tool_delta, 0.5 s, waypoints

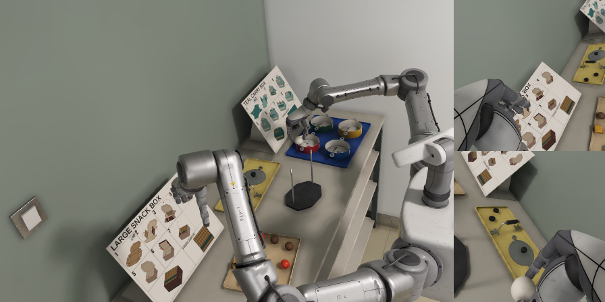R 151 1015 1502, 0 100 -1, -100 0 -8, 19, tips 14 25 134, 16 73 136, 7 47 74, -10 44 66. L -195 744 830, 0 100 1, 53 0 -85, 104, tips 9 10 133, 25 -112 135, 6 -113 135, -11 -113 131. Base. Camera 1995, -9 56 82, 99 15 0

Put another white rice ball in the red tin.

R328428578499500524485t500504499i500495499m500500500r500500501 L500500500 B500500500
